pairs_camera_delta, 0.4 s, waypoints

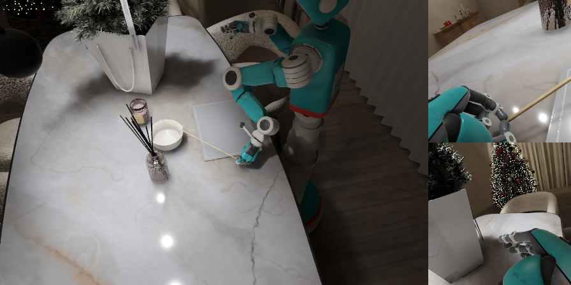R 49 -423 1253, -85 53 0, -42 -68 60, 63, tips 10 -8 81, 14 69 82, 3 70 83, -8 70 80, -19 69 68. L 83 62 1130, -40 45 80, 37 -72 59, 0, tips 11 -25 72, 13 -34 74, 4 -29 42, -6 -26 38, -13 -25 36. Camera 933, -2 -64 -77

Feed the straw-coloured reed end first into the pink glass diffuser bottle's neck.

R: position x=+0 y=+0 z=+0 rotation rx=+0.0 ry=+0.0 rz=+0.1 | L: position x=-33 y=-4 z=-51 rotation rx=-5.9 ry=+3.5 rz=+1.6 grip=+1 thumb thumb_x=+3 thumb_y=-10 thumb_z=-6 index index_x=+2 index_y=+10 index_z=-7 middle middle_x=+0 middle_y=+0 middle_z=+1 ring ring_x=+0 ring_y=+0 ring_z=+0 little little_x=+0 little_y=+0 little_z=+0
